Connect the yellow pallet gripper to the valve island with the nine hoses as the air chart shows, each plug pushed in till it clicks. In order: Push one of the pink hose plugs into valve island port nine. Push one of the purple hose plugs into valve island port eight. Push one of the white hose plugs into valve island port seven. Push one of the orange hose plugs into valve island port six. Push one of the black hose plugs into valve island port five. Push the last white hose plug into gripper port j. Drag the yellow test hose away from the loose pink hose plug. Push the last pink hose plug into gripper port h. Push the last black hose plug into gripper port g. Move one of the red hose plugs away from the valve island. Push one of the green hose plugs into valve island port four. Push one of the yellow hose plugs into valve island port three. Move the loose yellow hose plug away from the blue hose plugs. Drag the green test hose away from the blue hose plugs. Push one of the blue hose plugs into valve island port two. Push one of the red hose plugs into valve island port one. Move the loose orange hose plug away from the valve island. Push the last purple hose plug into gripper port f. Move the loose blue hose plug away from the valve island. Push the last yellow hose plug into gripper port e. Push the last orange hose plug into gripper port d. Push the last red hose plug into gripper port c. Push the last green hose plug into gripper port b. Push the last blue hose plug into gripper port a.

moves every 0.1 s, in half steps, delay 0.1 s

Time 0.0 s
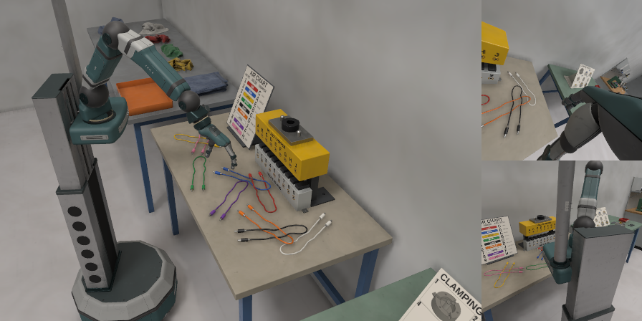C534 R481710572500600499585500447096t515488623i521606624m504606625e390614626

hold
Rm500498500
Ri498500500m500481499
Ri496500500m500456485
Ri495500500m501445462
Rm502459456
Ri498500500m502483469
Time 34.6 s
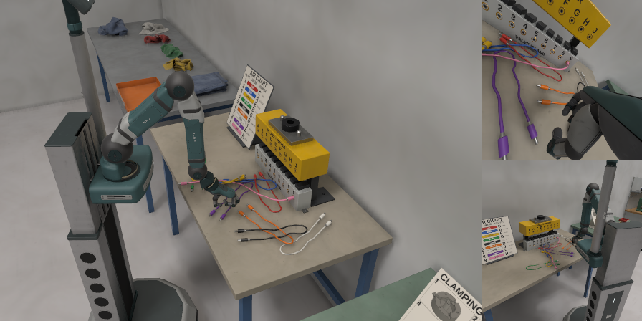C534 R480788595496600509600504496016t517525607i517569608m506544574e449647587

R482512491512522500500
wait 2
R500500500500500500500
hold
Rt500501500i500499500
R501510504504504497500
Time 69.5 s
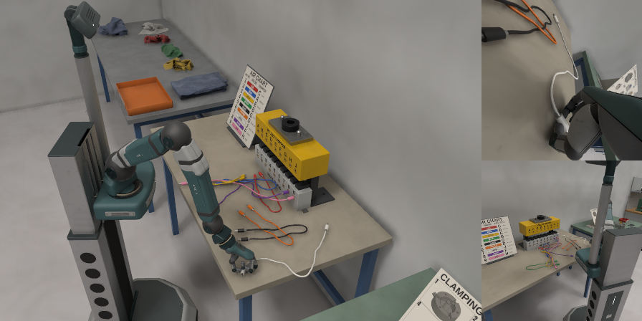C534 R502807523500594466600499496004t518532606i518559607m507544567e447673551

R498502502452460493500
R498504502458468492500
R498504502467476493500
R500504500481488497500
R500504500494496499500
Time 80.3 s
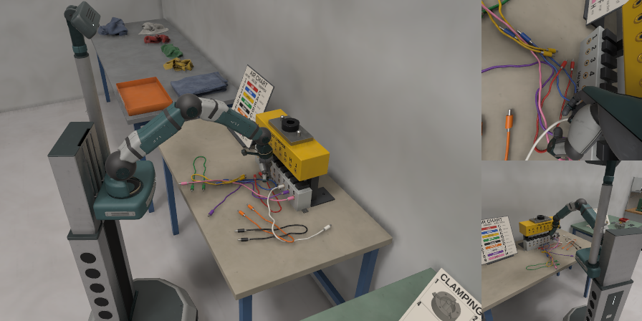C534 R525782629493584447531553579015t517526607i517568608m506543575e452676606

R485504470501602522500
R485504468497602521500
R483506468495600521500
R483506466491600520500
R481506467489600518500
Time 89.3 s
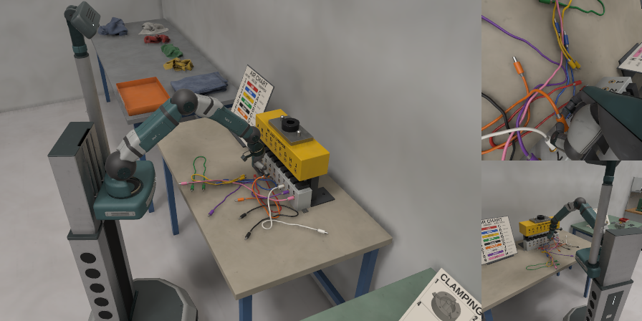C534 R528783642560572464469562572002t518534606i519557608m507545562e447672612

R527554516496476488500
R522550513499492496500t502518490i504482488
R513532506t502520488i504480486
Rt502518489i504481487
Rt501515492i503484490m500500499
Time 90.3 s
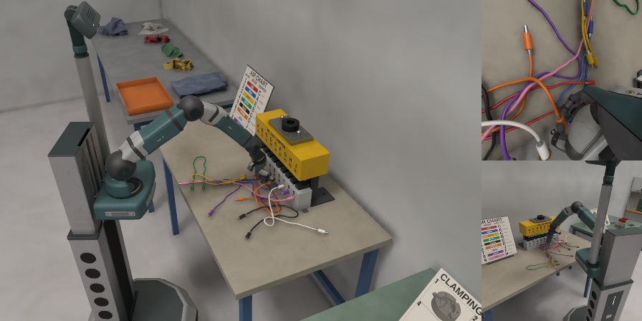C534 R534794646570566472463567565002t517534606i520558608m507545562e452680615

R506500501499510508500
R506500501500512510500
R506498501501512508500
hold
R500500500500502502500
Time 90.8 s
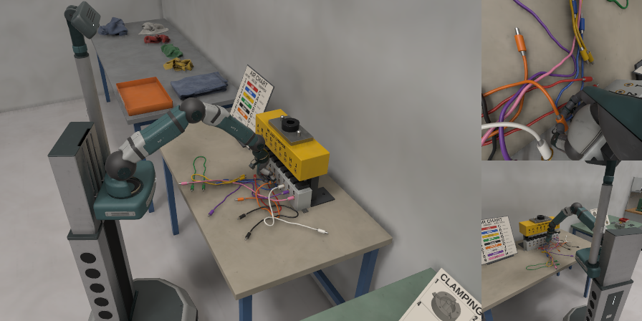C534 R535794646563570467464564568002t517534606i519558608m507545562e453683615

hold
hold
R504500501503504495500
R507500503507506493500
R509500503505504493500t503509496
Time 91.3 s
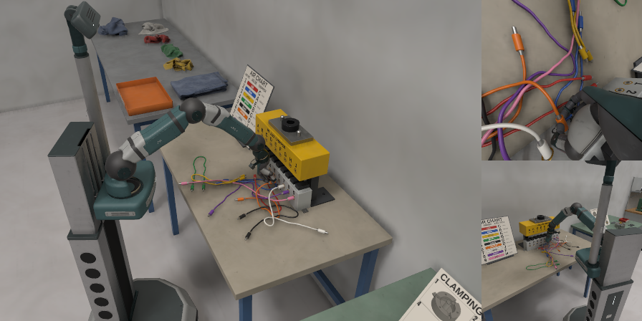C534 R536794646564570467467563570002t517534606i519558608m507545562e453683615

R509500505502502498500
R511500504
R509500505
R509498503
R507498503t502511494i502488492
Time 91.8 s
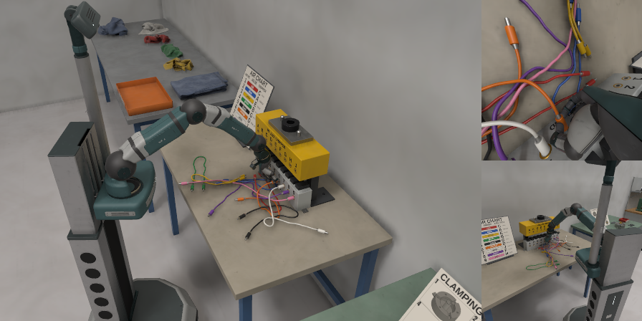C534 R538794647564569467468563571003t518534606i519558608m507545562e454685615

R506498501t502513493i502486490
Rt502515492i503484489
Rt503517491i504482488
Rt503519489i504480486
R504498501t503520488i504480485
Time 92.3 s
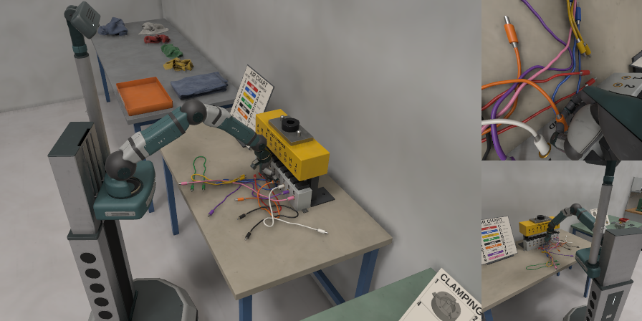C534 R538794647564569467468563571002t518534606i519558608m507545562e454685615

R509498503t503520489
R513498504
R517496505
R522494509
R524494508
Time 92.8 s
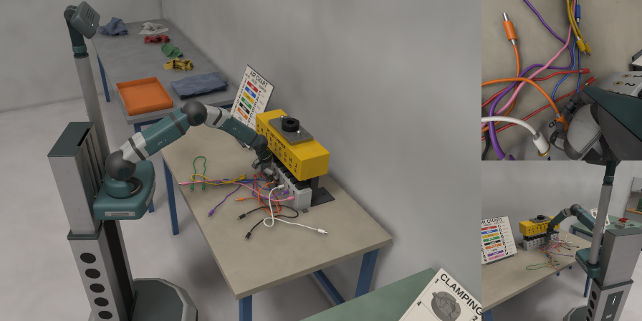C534 R540794648564570466468563571002t519535606i519558608m507545562e455687616

R522494509
R520494509t501520489i504480487
hold
R513494504
R507494503
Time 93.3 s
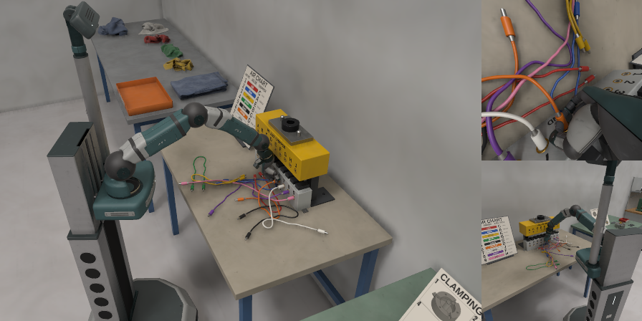C534 R541794648564569466468563570001t520535605i518558608m507545562e455688616

R502496502
R500496500
hold
hold
R500500500500500500500
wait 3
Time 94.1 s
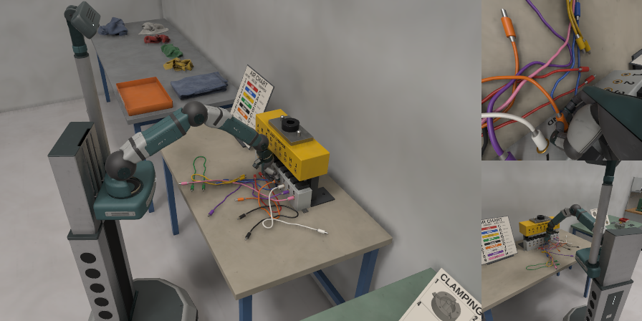C534 R541794648564569467468563571001t519535606i518558609m507545562e455687616

R500500500
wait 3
Rt502518489
Rt501509495i502489494
R502498502t500499500i500499500
Rt500498501i500502500
Rt500496501i500504500
Rt498493499i499511499m500499503
Rt498490500i499511498m500498507
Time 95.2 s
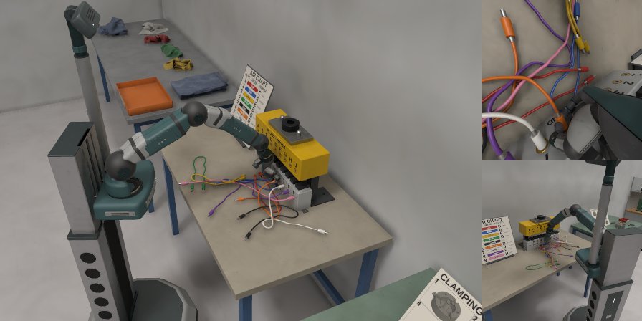C534 R541794649564569467468563571007t519532606i518561609m507545562e455687616

Rt498495500i499506499m500498507
Ri500500499m500499507
R490490502t500501500i500498500m500500505
R477476508500498500500
R460460504500496500500m500501502
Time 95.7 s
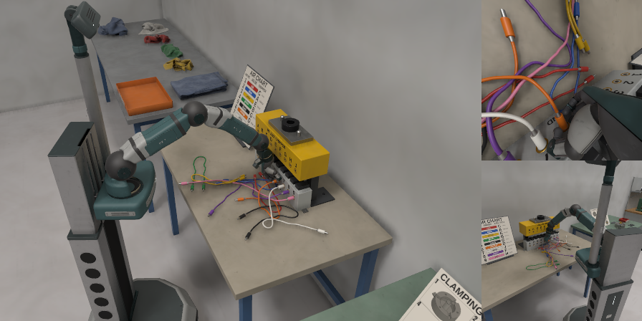C534 R540793649564569467468563571016t517525606i517568607m507543573e453684616

R444450492500498500500
R440452477506516501500
R445464462515542504500
R456480452523564506500
R465492445530580508500
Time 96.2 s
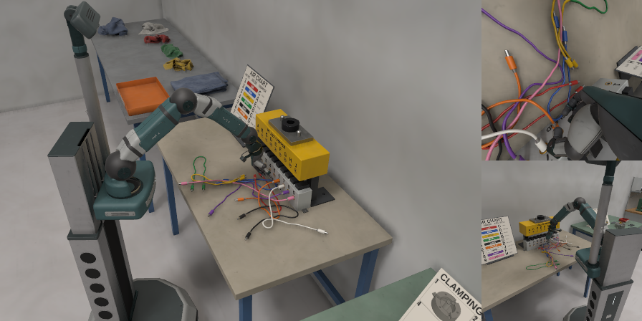C534 R526782643557573461481557580015t517526606i517568608m507544574e444668611

R470498440534588509500
R470502438536592509500
R472504438536592509500
R472506438538590508500
R470510436537588506500
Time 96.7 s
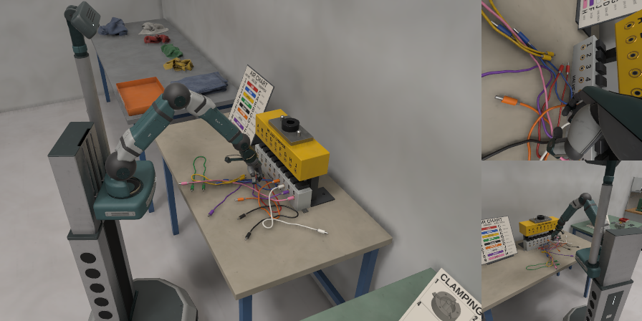C534 R516783628515589458548530582015t517526606i517568608m507544574e440661602

R469512434537588506500
R469514432539588504500
R469516432541588504500
R467518432541588502500
R465518431541588502500
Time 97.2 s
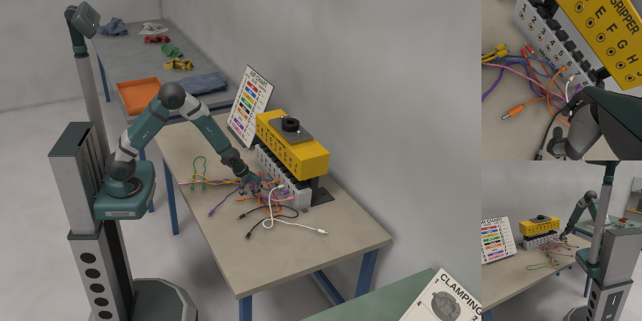C534 R506787612490599493595512528015t517526606i517568608m507544574e438657593

R465520429543588501500
R463518431544586499500
R464516435540580498500
R466514440538572496500
R472512452530558497500
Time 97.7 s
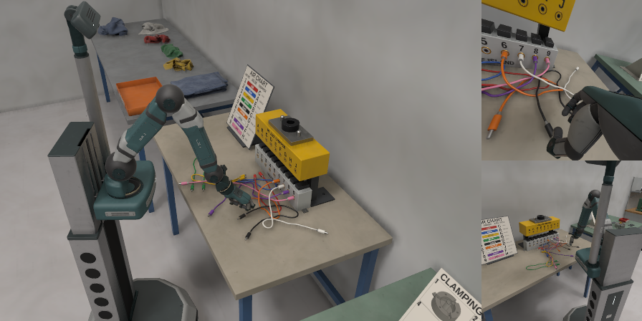C534 R498791598500594534592514463015t517526606i517568608m507544574e438656586

R480510463522544499500
R488506478514526498500
hold
hold
R500500498
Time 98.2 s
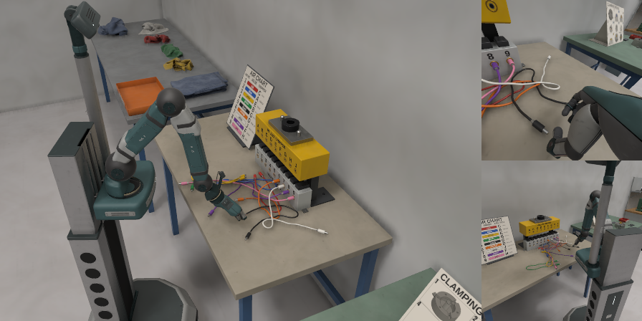C534 R494793591516586548575521437015t517526606i517568608m507544574e440657582

hold
hold
R506510511501498494500
R514522524500494484500
R522534537500490476500
R525538543501488469500
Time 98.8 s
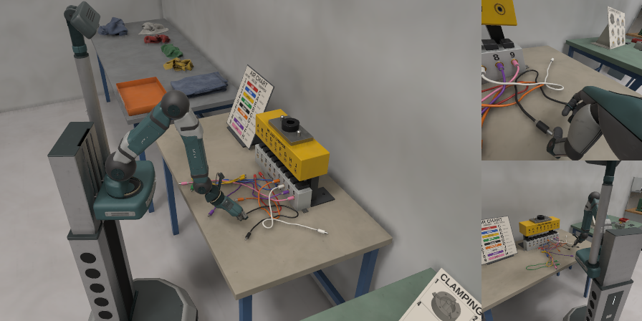C534 R497797596522585548579513441015t517526606i517568608m507544574e446663584

R521540541502490471500
R515540532503492477500
R509538519502496488500
R503532508
R500518502502500498500
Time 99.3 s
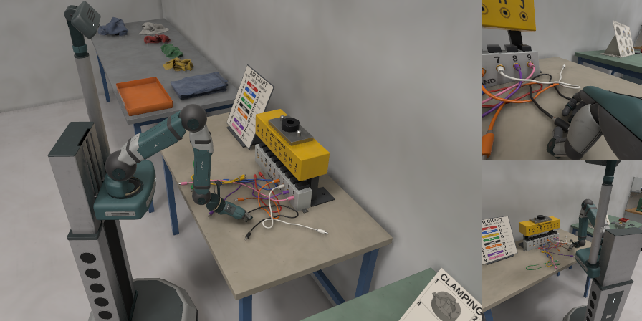C534 R501807602532580551584501446015t517526606i517568608m507544574e458678589

hold
R498504500
hold
Rt499500501
Rt500505501i500496501
hold
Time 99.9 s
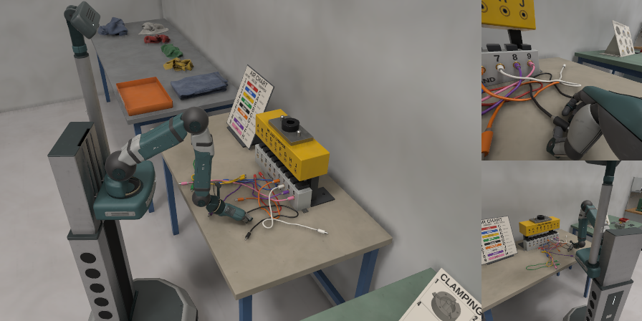C534 R501807602533579551584500445015t518526606i517568607m507544574e458679589

Rt500504500i501495500
Rt499498499i500495500
Rt499502498i500497498
Rt500510495i502491495m500500498
Rt501518492i503485491m500500497
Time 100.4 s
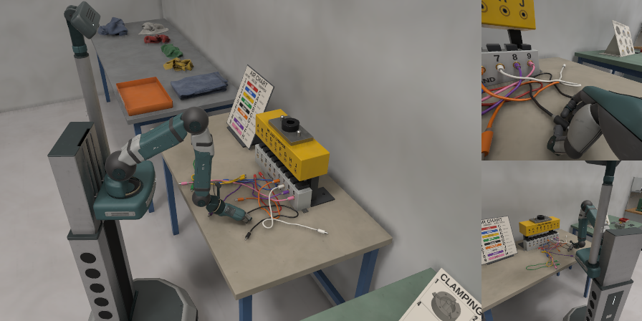C534 R501807602533579551584500445008t518529606i518561606m507544574e458679589

Rt501518491i503486492m500500497
R500500500498498500500t501516493i502488495m500500497
R500500500487490506500t501513495i501491497m500500497
R500500500476478512500t500511495m500500497
R502500502464466516500t499507497i500493496m500500497
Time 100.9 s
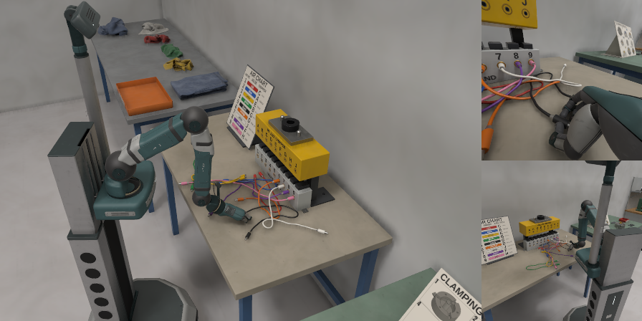C534 R500807602528583548586499450003t519534605i520559607m507545569e457677589

R503500504456458519500t499503499i500495497m500500497
R503500504454452517500t499501500i500497498m500500497
R502500502455448513500t499499501i500498499m500500497
R502500502457446507500t499498501i500499500
R500500502458444503500t499498501m500499499
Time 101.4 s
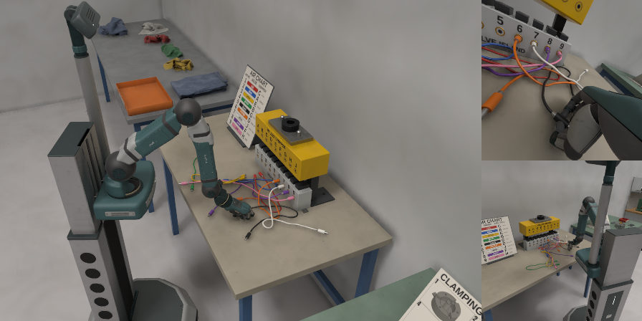C534 R500808601503598517599499489004t519534605i518559607m507546565e452670590

R500500502459444498500m500499502
R501500504461444494500m500499503
R501500504462444488500t499501500i500498500
R501500504463446483500t499502499i500497499
R498502502462448480500t500503499
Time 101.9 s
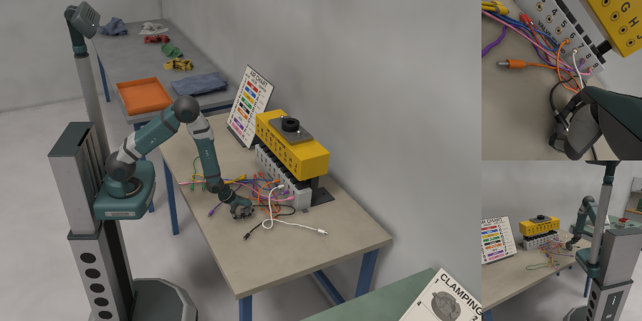C534 R501807601509598482592499540004t518532606i518559607m507544567e451669592

R498502502462450476500m500500499
R498502502463452469500i501497499
R498502502464456465500m500500498
R498504500469464468500m500500499
R498504500476474475500t499501500i500497499
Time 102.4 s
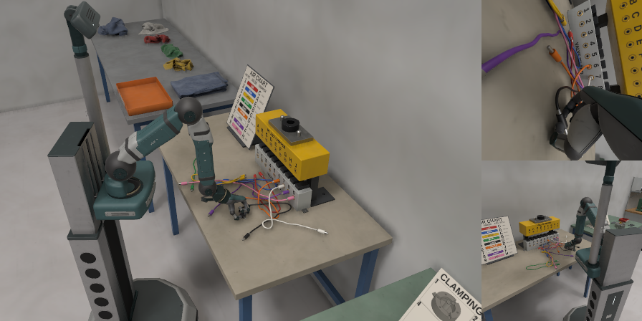C534 R502806600541583463568499573003t518533605i519559607m507544566e453673595

R498504500486486486500t500500501m500500501
hold
R500504498500500498500m500500502
Ri500498500m500500502
Rt500499501m500500502
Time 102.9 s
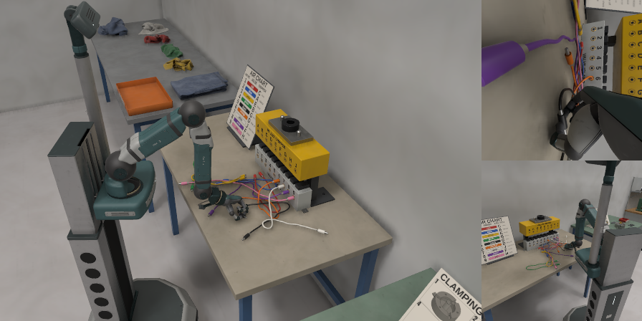C534 R502806600555573460559500581003t518534606i518560607m507544567e455677596

Rt500501500i501496498m500499502
Rt501508497i502490495
Rt502515492i503484490m500500499
Rt503520489i504481487m500500497
R500498500i503482488
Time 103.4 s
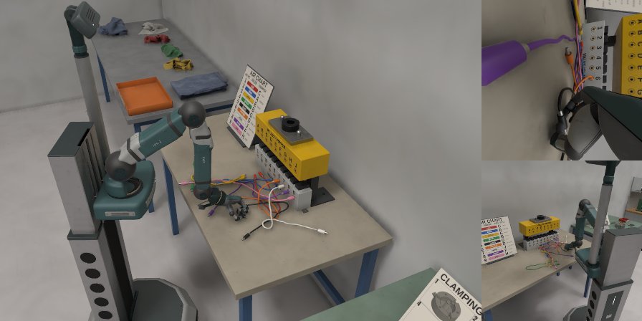C534 R502806600555573460559500581002t518534605i520558606m507544568e455677596

R500478500t503520489m500500497
R500454500t503518490i503483489
R500442500t502514493i502486492m500500497
R500446500t501510496i501490495m500501497
R500466500t501508497i501491496m500501498
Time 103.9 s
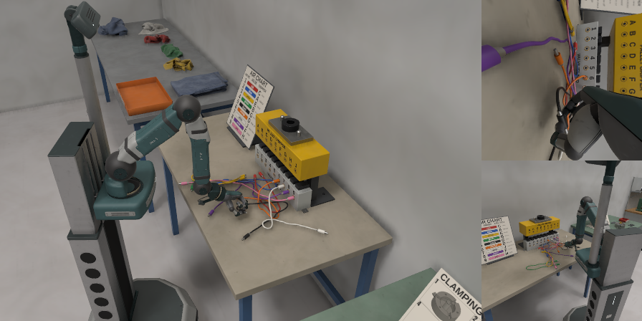C534 R502798600555573460559500581001t518534606i519558606m507544564e450669595

Rm500501499
Ri502491495m500501500
hold
hold
R508488515492492503500
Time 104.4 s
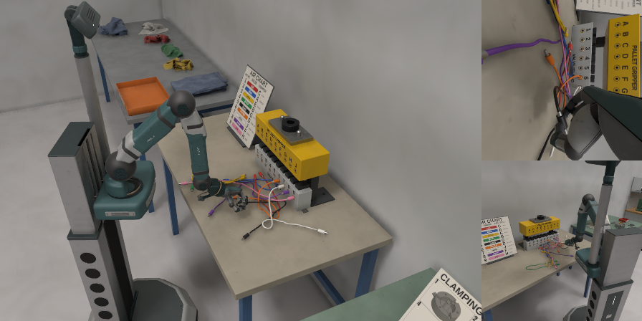C534 R502794600555573460559500581003t518534606i519558607m507545562e447665594

R516478536485482508500
R525468559478470512500t502510495i502490495
R533462580470460515500
R542462601463450520500t502512494i501488493
R546466614459444521500t502515492i501487491
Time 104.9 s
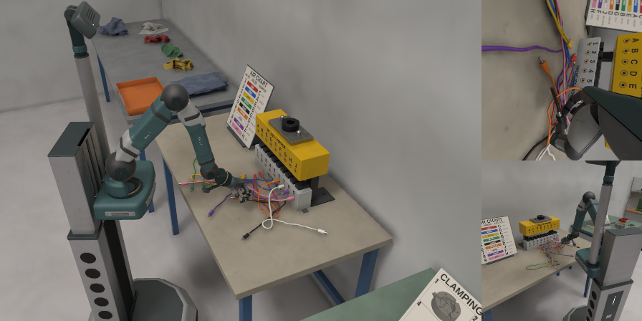C534 R507788612558571459541518590003t518534606i521557607m507545562e440660598

R549474622457440521500t503517491i500485490
R548484624459438521500t504519489i501483489
R545496619461440520500t504521488i504482488
R543506607467446519500
R539526583476460514500
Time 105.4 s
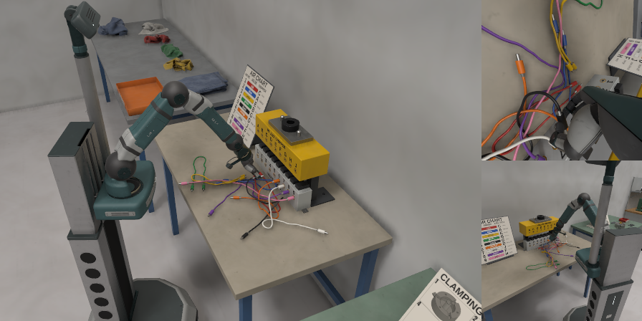C534 R522782645566568468480558579002t519534606i519557607m507545562e442668613

R535546557487476508500t502520488
R530554534494490503500
R523548519
R511528508
R503510504t503518490i504483489
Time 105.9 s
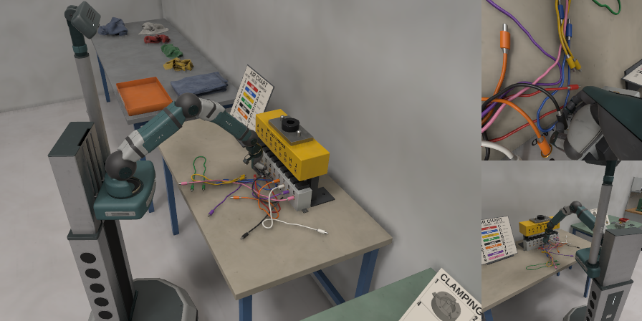C534 R530794656567569471465563569002t518534606i519557607m507545562e450682619

Rt502516491i503485490
Rt502512494i503488493m500500499
R500500500500500500500t501508496i501491495
R504504501498498502500
R509508505t501509496i502492495m500500501
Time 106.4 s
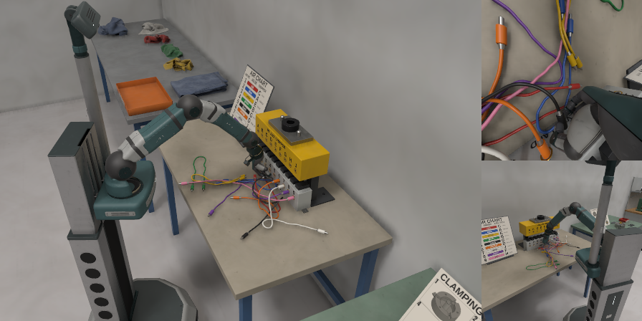C534 R531794657567569472465563569003t519534606i518557607m507545561e450682619

hold
hold
hold
hold
hold
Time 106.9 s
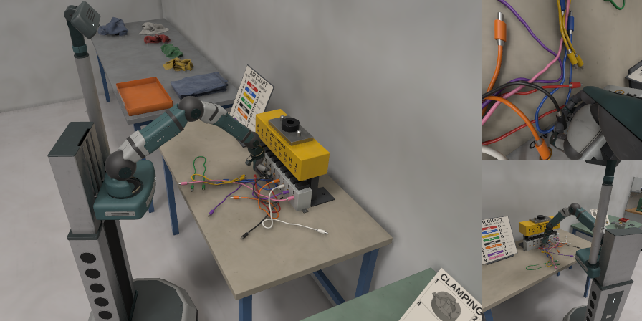C534 R532795657567569472464563568003t519534606i519558607m507545562e451684620

R504498501498492498500
R509498503495488497500
R511498504498490498500
R511500504
R509500503500500500500
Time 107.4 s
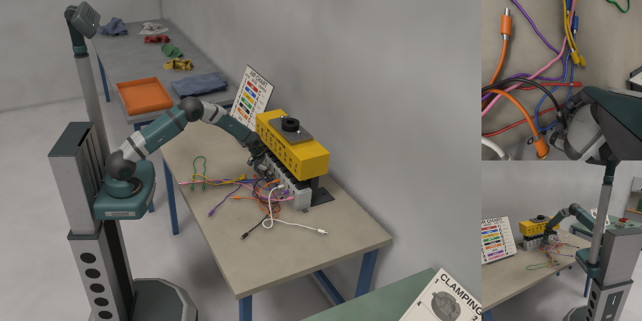C534 R534795658569567475460565565003t519534606i519558607m507545562e451685620

R509500503
R509498503
R509498503t501510496i501490495
Rt501512494i502488493
Rt502515493i503487492
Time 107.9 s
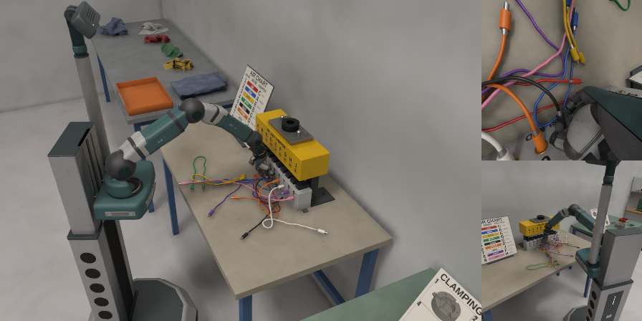C534 R535795659569568474460565565003t519534606i518558607m507545562e452686620

R502498502t502517491i503485490
Rt502518490i504483489
Rt502520488i504482487
R509498503
R515498504
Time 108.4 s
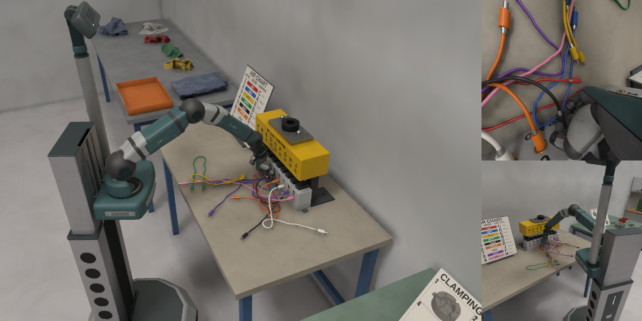C534 R535795659569568474460565565002t519534606i519558607m507545562e452686620

R519496507t502519489
R522496509
R522494509
R520494509
R522494509
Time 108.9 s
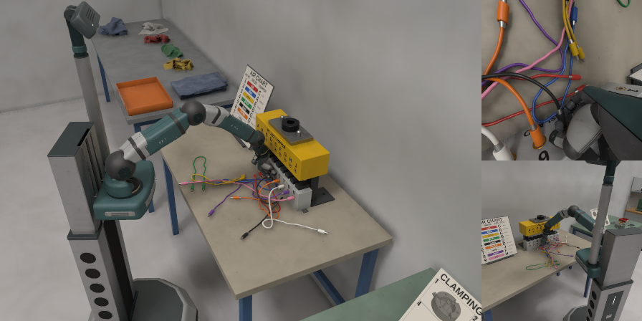C534 R538795660569568474460565564001t521535605i519558606m507545562e453689621

Rt499519489i503482489
R513494506
R509496503
R504496501
R502496500
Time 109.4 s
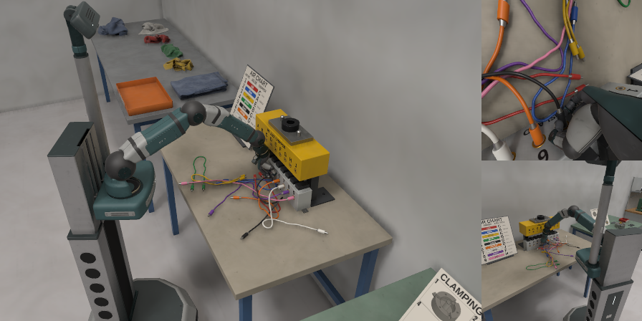C534 R538795660569567474460565564001t521535605i519558607m507545562e453689621

R502498500
hold
hold
R500500500500500500500
hold
hold
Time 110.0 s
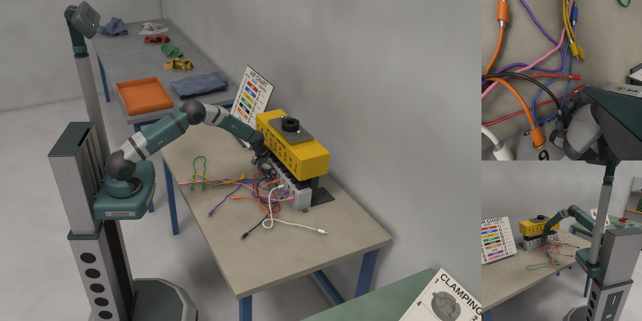C534 R537795659569567474460565565001t520535605i519558607m507545562e453688621

hold
R500500500
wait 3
Rt500514492i502486492
R502498502t500504498i501496498
R504498501t500499500i500501500
Rt500497500i499503500
Rt499495501i499505500m500500501
Rt497491501i498510500m500499505
